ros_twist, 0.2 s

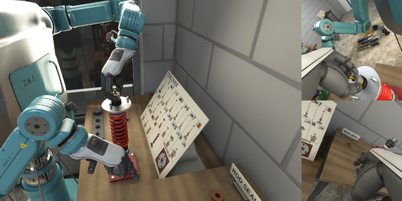R 439 -220 920, 0 14 -99, 100 -4 0, 72, tips 15 -12 123, 16 105 124, 6 44 74. L 400 -18 1035, 0 0 -100, 27 96 0, 20, tips 15 -29 124, 24 -64 125, 6 -63 126. Base. Camera 573 -535 1329, -10 85 -51, 99 12 0

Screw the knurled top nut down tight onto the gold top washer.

right_twist: {linear: {x: 0.000, y: 0.000, z: 0.000}, angular: {x: 0.00, y: 0.00, z: 0.00}}
right_gripper: {position: 0.072}
right_thumb: {thumb_x: 0.000, thumb_y: 0.000, thumb_z: 0.000}
right_index: {index_x: 0.000, index_y: 0.000, index_z: 0.000}
right_middle: {middle_x: 0.000, middle_y: 0.000, middle_z: 0.000}
left_twist: {linear: {x: 0.000, y: 0.000, z: -0.002}, angular: {x: 0.00, y: 0.00, z: -2.00}}
left_gripper: {position: 0.005}
left_thumb: {thumb_x: 0.000, thumb_y: -0.006, thumb_z: -0.001}
left_index: {index_x: 0.000, index_y: 0.000, index_z: 0.000}
left_middle: {middle_x: 0.000, middle_y: 0.005, middle_z: -0.003}
cmd_vel: {linear: {x: 0.000, y: 0.000}, angular: {z: 0.00}}
